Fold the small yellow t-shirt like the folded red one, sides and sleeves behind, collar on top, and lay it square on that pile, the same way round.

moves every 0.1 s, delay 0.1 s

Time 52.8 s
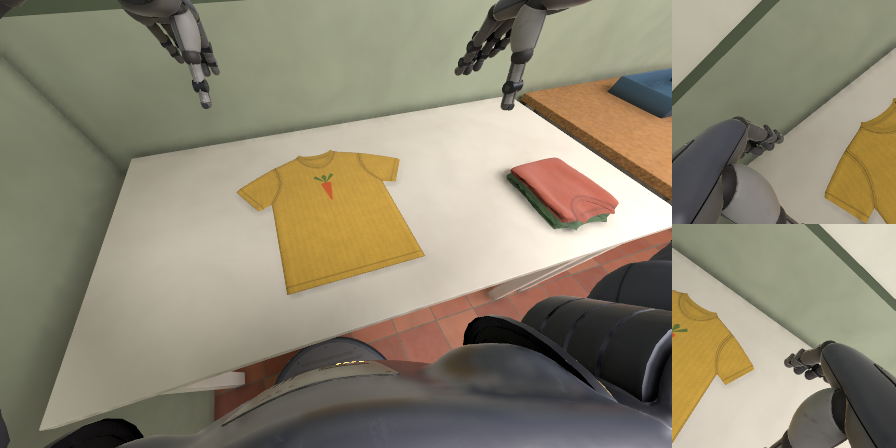C556 R560543345500600500477500597096t515488623i521606624m504606625r487607622l472604602e627539291 L449545350500600500523500403096t515512623i521394624m504394625r487393622l472396602e395529282 E487555

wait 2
Re501498499 Le499499500
R500501500e502496497 L500501500e498497500
Re503494496 Le497495499
Re504493495 Le496494499
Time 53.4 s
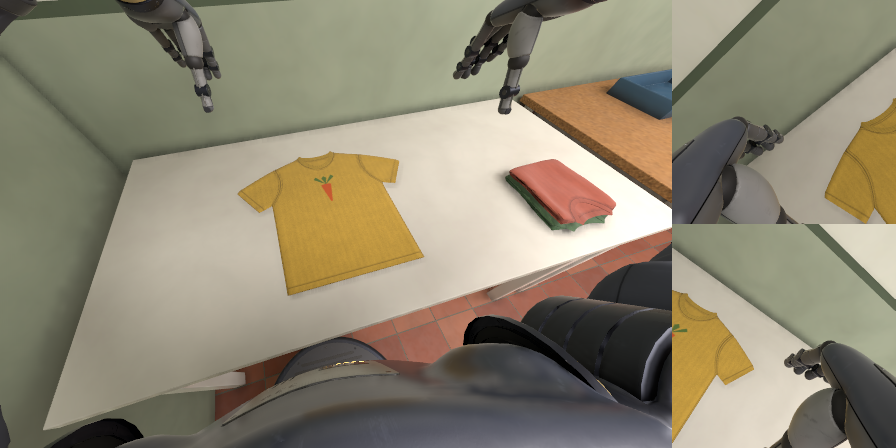C556 R560545345500600500477500597096t515488623i521606624m504606625r487607622l472604602e627540290 L449548350500600500523500403096t515512623i521394624m504394625r487393622l472396602e394531282 E487555

Re504491495 Le496493500
Re504489494 Le496492500
Re505488493 Le496491499
Re505487493 Le496490499
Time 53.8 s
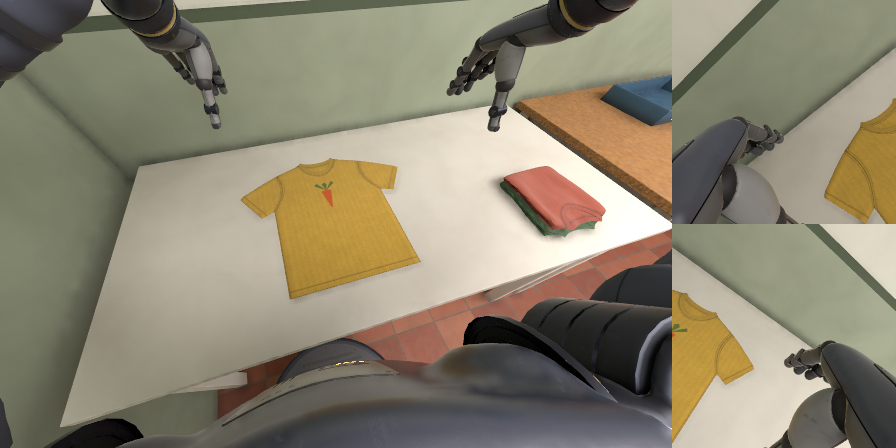C556 R560552345500600500477500597096t515488623i521606624m504606625r487607622l472604602e629543288 L449555350500600500523500403096t515512623i521394624m504394625r487393622l472396602e393535282 E487555

Re505486493 Le496490499
Re504486492 Le496490499
Re504487493 Le497491499
Re503487494 Le497491499
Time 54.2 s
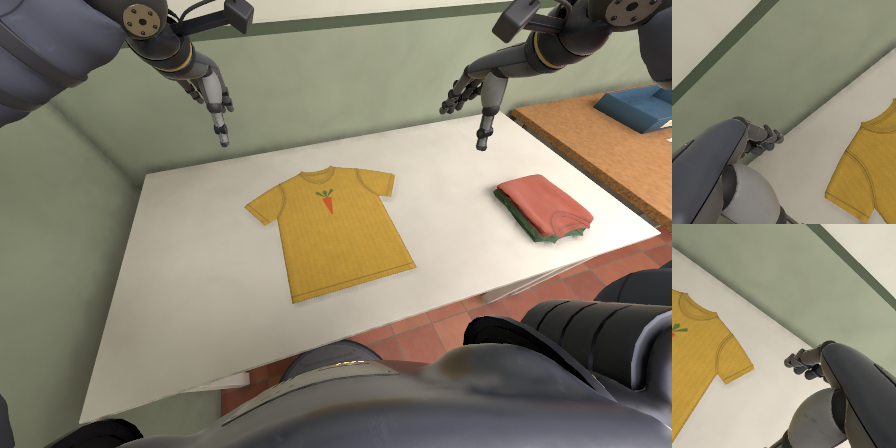C556 R560561345500600500477500597096t515488623i521606624m504606625r487607622l472604602e631546285 L449564350500600500523500403096t515512623i521394624m504394625r487393622l472396602e391539282 E487555

R500499500e503487495 Le497491499
Re503488495 Le497492499
Re502490496 L500499500e498494499
Re501493497 Le499496500
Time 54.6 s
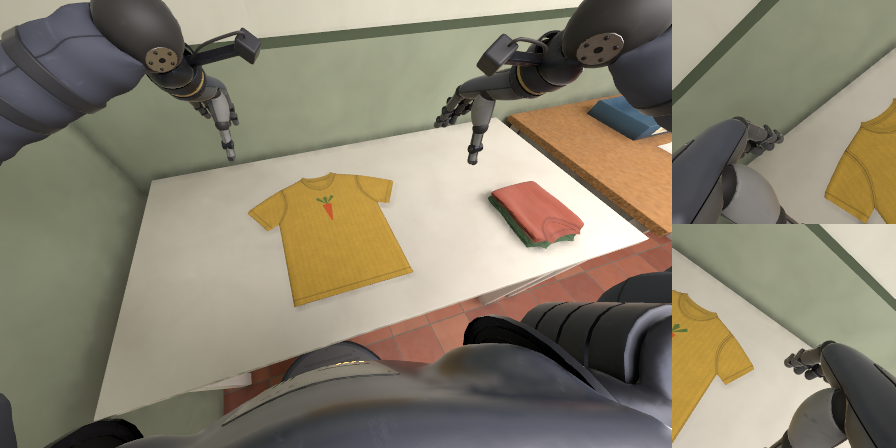C556 R560569345500600500477500597096t515488623i521606624m504606625r487607622l472604602e632548282 L449571350500600500523500403096t515512623i521394624m504394625r487393622l472396602e390543281 E487555

L500499499
hold
hold
hold
hold
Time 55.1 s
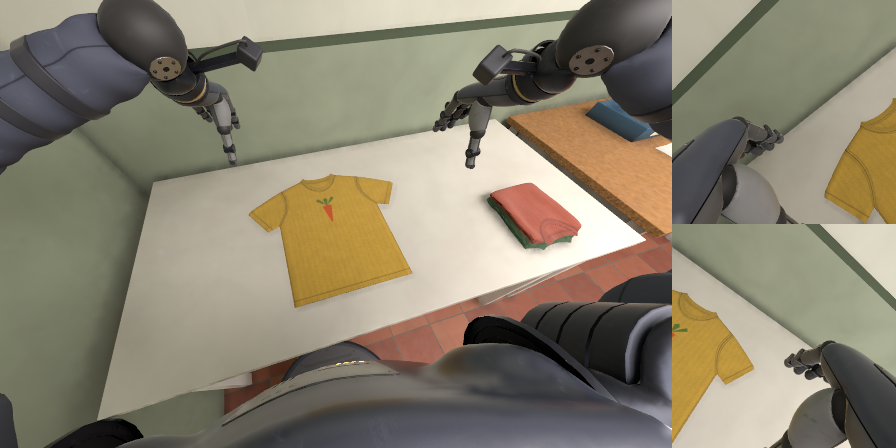C556 R560570345500600500477500597096t515488623i521606624m504606625r487607622l472604602e632547282 L449572350500600500523500403096t515512623i521394624m504394625r487393622l472396602e389543281 E487555

R495500501500499500500 L502500498500502500500r500501500
R489501503500497500500r500498500l500499501 L505501494500504500500r500502500l500501501
R481503506500494500500t500505502i500497501m500498500 L509503488500506500500t500495502i500503501m500502500r500502500
R473505509500492500500t500503501m500497500r500497500l500498501 L514505483500509500500t500497501m500503500r500503500l500502501
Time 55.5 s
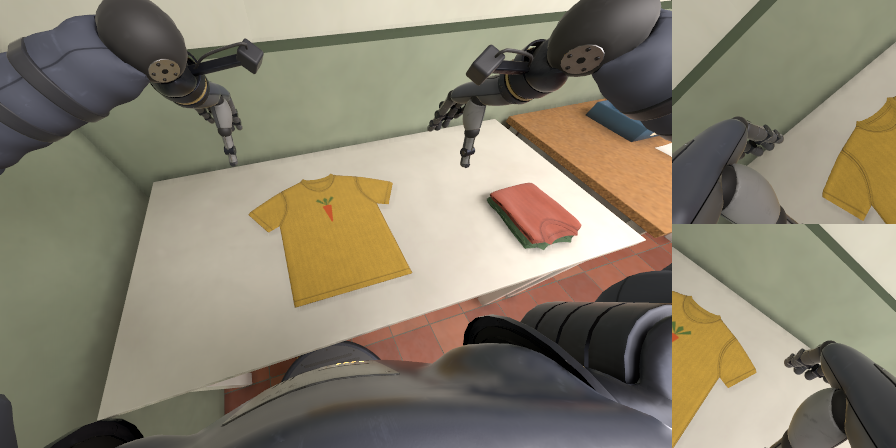C556 R557570346500600500474500596096t515488623i521606624m504606625r487605622l472604603e631547284 L451573348500600500519500402096t515512623i521394624m504394625r488395622l472396603e389543281 E487555

R466507512500490500500t500506502i500497501r500497500l500498501 L517507479500513500500t500494502i500504501r500503500l500502501
R462509514500489500500t500516503i500491502m500494500r500495500l500497502 L519508477500515500500t500484503i500509502m500506500r500505500l500503502
R461512514500488500500t500502500i500497500m500499500l500499501 L519510476500515500500t500498500i500502500m500501500r500503500e494504495
R461513514501488501500t500507501i500496501m500498500r500496500l500496502 L519512476500515499500t500492501i500504501m500503500r500504500l500504502
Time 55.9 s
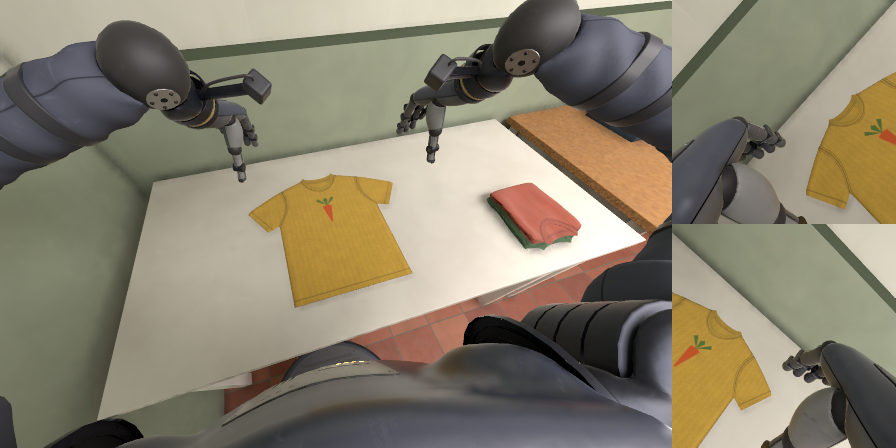C556 R542574351500600499459501591085t515500626i521598626m504601625r488601622l472601604e625545295 L459576339500600501500501400085t515500626i521402626m504399625r488399622l472399604e387546280 E487555

R463515513501488501500t500495498i500501499m500497500r500497500l500499500 L519514477499515499500t500505498i500500499m500503500r500503500l500501500
R464516513500488500500t500502500i500499500m500498500r500496500l500496502 L518515478499515500500t500497500i500502500m500503500r500505500l500504502
R465517513500488500500t500512501i500493501m500495500 L518516479500515500500t500487501i500507501m500505500
R466518513501488501500t500502499i500497499m500495500r500495500l500498501 L517518479500515500500t500498499i500503499m500505500r500504500l501504502
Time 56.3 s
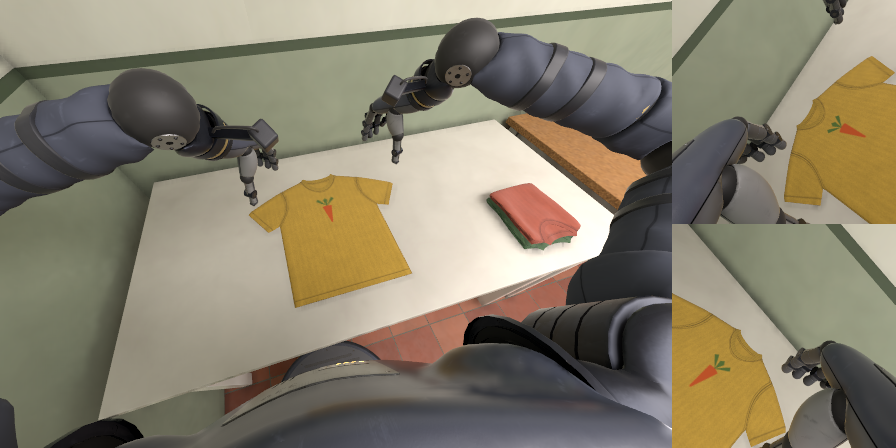C556 R525581357501600499443501582084t515499625i521597626m504599625r488596622l472596607e615546307 L467583329500600500477500403082t515500625i521404626m504402625r488404622l472402606e386549278 E487555

R467519513501488501500m500495500 L516519480500515500500m500505500r500503500
R467520513500488500500t500496498i500500499m500495500r500495500l500496501e477505519 L516519481500515500500t500505498i500500499m500505500r500504500l500504502
R468522513500488500500t500501500i500496500m500495500l500497501e476506518 L516521481499515500500t500499500i500501500m500501500l500503501
R469522513501488501500t500508501i500495501m500498500r500496500l500496501e476508516 L515522482499515499500t500489501i500507501m500503500r500505500l500504502
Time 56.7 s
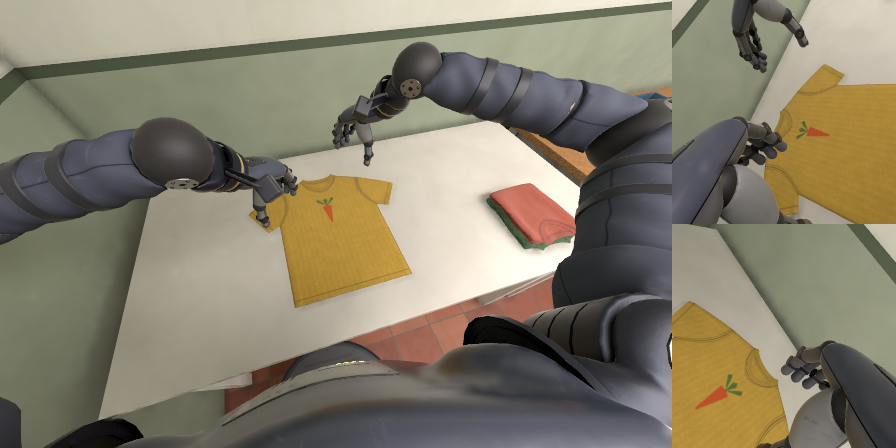C556 R511590363501600499428501570076t515502624i521593625m504592625r488591622l472592608e604549316 L474591320500600501455500411075t515498624i521407625m504408625r488408621l472407608e385555278 E487555

R470523513501488501500t500504500i500497500m500497500l500498501 L514523483500515499500t500496500i500503500m500503500r500503500
R471524513500488500500t500504500i500499500m500499500r500496500l500497501 L513523483500514500500t500498500i500504500m500505500r500505500l500504501e500512499
R472524513500488500500t500513499i500493500m500495500l500497501 L513523483500515500500t500500499i500502499m500505500e501512499
R473525513501488501500t500503500i500496500m500495500r500495500l500495500 L513525484500515500500t500498500i500501500m500501500r500504500l500502500e503514500
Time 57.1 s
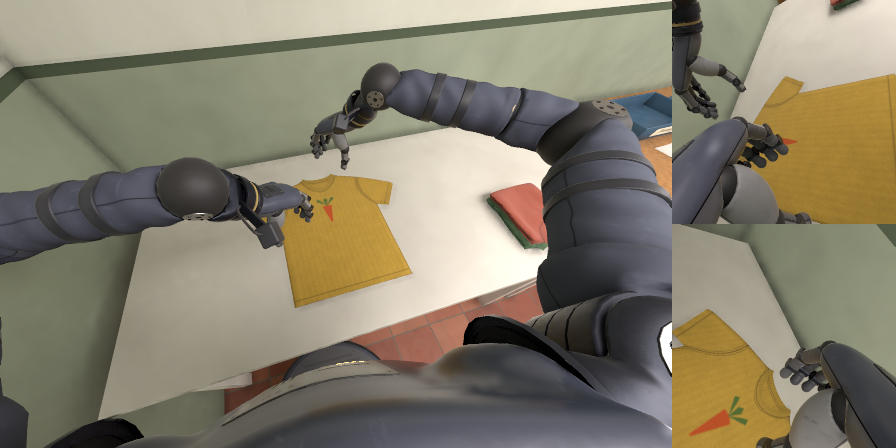C556 R497601369501600499417501555066t515508625i521589626m504590625r488587622l472589609e593553323 L481601313500600500436500423065t515492625i521412626m504412625r488413621l473414610e386560278 E487555

R474526513501488501500t500501500i500497500m500495500 L513526485500515499500t500485499i500507500m500503500r500503500l499500499e502514499
R474526512500488500500t500499500i500496500m500495500r500495500l500496500 L512525486500515499500t500496500i500505500m500505500r500505500l499498499
R475526512500489500500m500495500 L511526487500515500500t500498500i500505500l499497498
R475527513501489501500t500503500m500495500r500496500l500496500 L510527487500515500500t500501500i500504500m500505500r500505500l499500498
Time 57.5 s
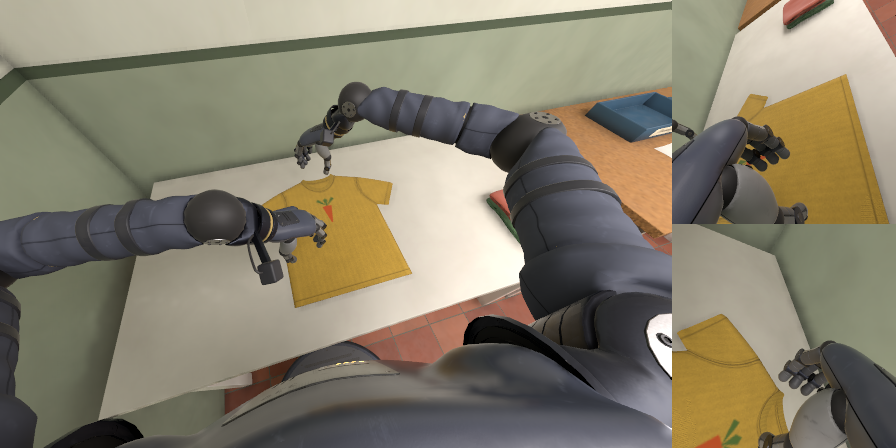C556 R486612374500600499408501539055t515512625i521583626m504583625r488582622l472584609e580559328 L486613306500600500420500440051t515484624i521419625m504417625r488418622l473418611e387567277 E487555

R476528513501488501500t500501500m500499500 L510527488500514500500i500501500m500501500r500503500l499502498
R477529513501488500500t500509499i500495499m500498499 L510528488500514500500t500490499i500505500m500502500
R478531513501490500500t500502500i500497500m500498500 L509531488500512500500t500499500i500502500m500503500l500497499
R479533512501492500500t500507499i500496499m500497499 L508534490500510499500t500496500i500504500l500499500
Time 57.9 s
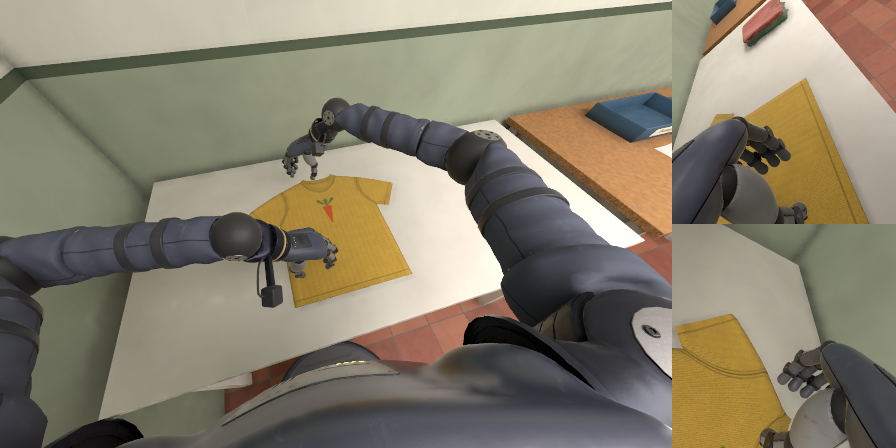C556 R475625380500600500402500522046t515518624i521578625m504579625r488579622l472580609e564568330 L491626301500600500409500459044t515480624i521422625m504420625r488422622l472420609e389573278 E487555

R483532510501494500500t500497500i500501500m500499500 L507533491500509499500t500505500i500499500
R487529509501495500500i500501500 L505528493500507500500i500499500l500502500
R491520507501496500500m500500501 L504520496500505500500
R495512504 L503512498500503500500t500501500
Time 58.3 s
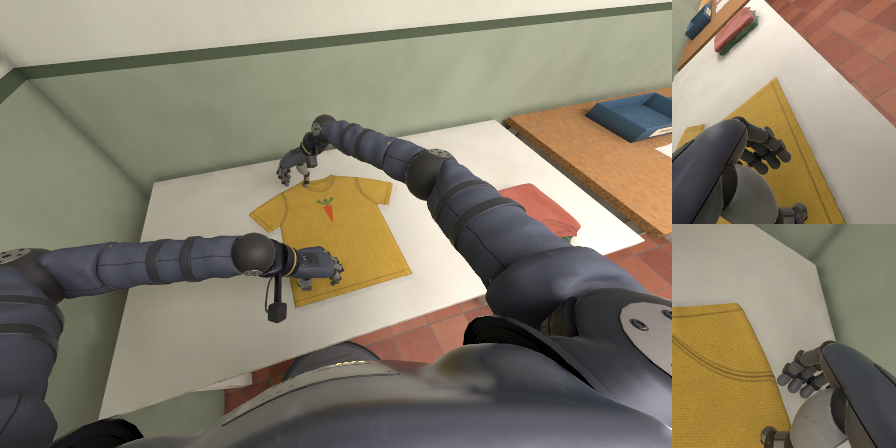C556 R468639384500600500401500513046t515517624i521578625m504578625r488579622l472580609e547576328 L493639297500600500405500470046t515484624i521423625m504422625r488422622l472419609e392580277 E487555

R498505501500499500500 L501505498
L500501499
L500500500
hold
R500500501
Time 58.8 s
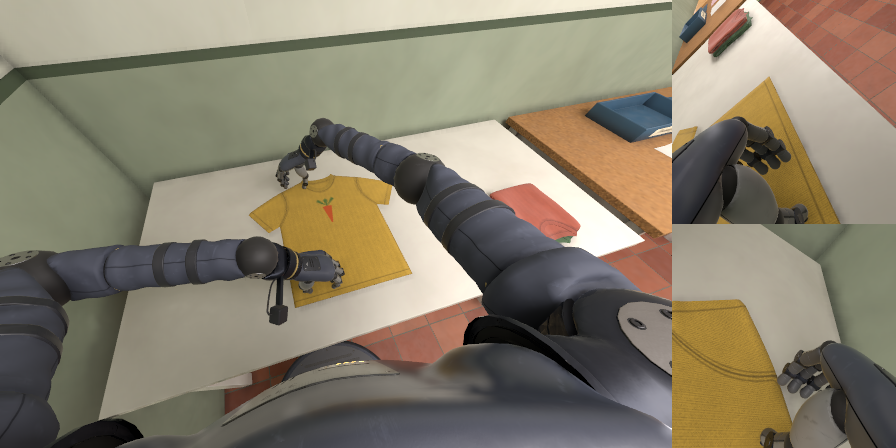C556 R467641384500600500401500511047t515516624i521578625m504578625r488579622l472580609e542577327 L494641297500600500404500472047t515484624i521422625m504422625r488422622l473420609e392582277 E487555

hold
R500503500 L500503500
R500508500 L500509500
R500510500 L500512500
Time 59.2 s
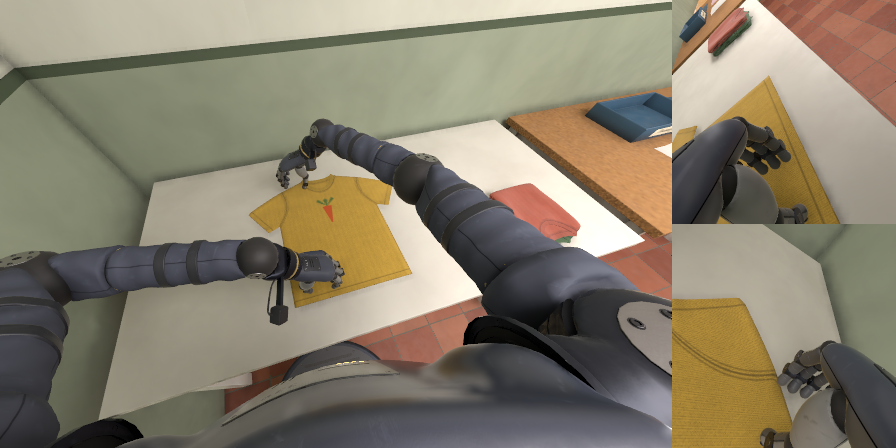C556 R467642385500600500401500511047t515516624i521578625m504578625r488579622l472580609e542578326 L494642297500600500404500472047t515484624i521422625m504422625r488422622l473420609e393582277 E487555

R500510500 L500512500
R500508500 L500511499
R500505499 L500510499
R500504500 L500508500
